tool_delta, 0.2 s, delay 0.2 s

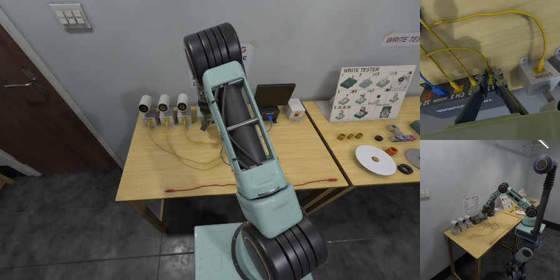R -18 682 658, -3 90 43, -100 0 -7, 11. Base. Camera 739, 0 79 62, 100 0 0

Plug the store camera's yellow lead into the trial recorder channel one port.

R488500505500500499489 B500500500
